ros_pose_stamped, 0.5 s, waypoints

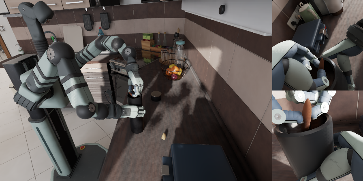R 545 -142 983, 18 83 -53, 98 -20 1, 66, tips 13 -5 105, 18 73 105, 4 75 106, -10 73 102. L 535 -153 1061, -20 -16 -97, -65 76 1, 1, tips 14 -29 91, 16 -47 91, 5 -37 56, -9 -35 50. Camera 642 -738 1431, -13 86 -50, 99 11 -7
right_pose: {position: {x: 0.5451, y: -0.1422, z: 0.9833}, orientation: {x: -0.676, y: -0.556, z: -0.379, w: 0.301}}
right_gripper: {position: 0.0660}
right_thumb: {thumb_x: 0.0126, thumb_y: -0.0049, thumb_z: 0.1047}
right_index: {index_x: 0.0179, index_y: 0.0725, index_z: 0.1055}
right_middle: {middle_x: 0.0036, middle_y: 0.0748, middle_z: 0.1057}
right_ring: {ring_x: -0.0102, ring_y: 0.0729, ring_z: 0.1024}
left_pose: {position: {x: 0.5352, y: -0.1532, z: 1.0607}, orientation: {x: 0.341, y: -0.931, z: 0.042, w: 0.124}}
left_gripper: {position: 0.0007}
left_thumb: {thumb_x: 0.0139, thumb_y: -0.0286, thumb_z: 0.0907}
left_index: {index_x: 0.0155, index_y: -0.0465, index_z: 0.0915}
left_middle: {middle_x: 0.0055, middle_y: -0.0373, middle_z: 0.0557}
left_ring: {ring_x: -0.0086, ring_y: -0.0355, ring_z: 0.0496}

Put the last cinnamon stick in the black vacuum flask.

right_pose: {position: {x: 0.5451, y: -0.1423, z: 0.9833}, orientation: {x: -0.676, y: -0.556, z: -0.378, w: 0.301}}
right_gripper: {position: 0.0512}
right_thumb: {thumb_x: 0.0125, thumb_y: 0.0207, thumb_z: 0.1067}
right_index: {index_x: 0.0169, index_y: 0.0553, index_z: 0.1039}
right_middle: {middle_x: 0.0038, middle_y: 0.0658, middle_z: 0.1047}
right_ring: {ring_x: -0.0103, ring_y: 0.0683, ring_z: 0.1022}
left_pose: {position: {x: 0.5430, y: -0.1323, z: 1.0857}, orientation: {x: 0.366, y: -0.919, z: 0.060, w: 0.135}}
left_gripper: {position: 0.0054}
left_thumb: {thumb_x: 0.0139, thumb_y: -0.0246, thumb_z: 0.0906}
left_index: {index_x: 0.0145, index_y: -0.0507, index_z: 0.0916}
left_middle: {middle_x: 0.0055, middle_y: -0.0373, middle_z: 0.0542}
left_ring: {ring_x: -0.0086, ring_y: -0.0354, ring_z: 0.0493}
